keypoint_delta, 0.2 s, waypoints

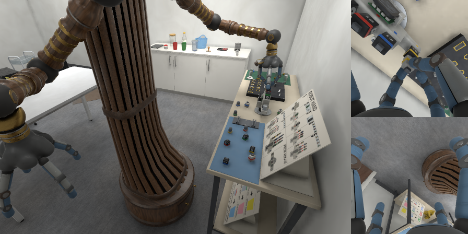R -416 467 359, 0 100 0, 43 0 90, 195, tips 0 -110 179, 109 0 179, 0 109 179, -109 0 179. L 599 514 1123, 8 98 -15, -90 14 42, 11, tips 0 12 175, 140 0 161, -2 -19 179, -35 0 179. Base. Camera 1448, -2 56 83, 100 3 0

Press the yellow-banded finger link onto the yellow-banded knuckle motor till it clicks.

R498500500500500501501500501t500500500i500500500m500500500r500500500 L498517501511498495491501504t500479486i500500500m502538473r500500500 B500500500
